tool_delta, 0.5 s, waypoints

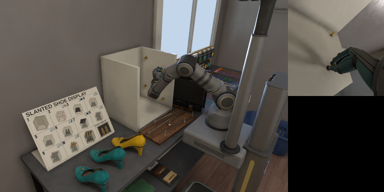R 130 478 1314, 66 -2 75, -54 -71 46, 1, tips 13 33 105, 20 45 105, 4 49 105. Base. Camera 773, 1 45 89, 100 -2 0

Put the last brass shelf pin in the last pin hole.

R499501514500500500499t500513495i499497499m501491495 B500500500
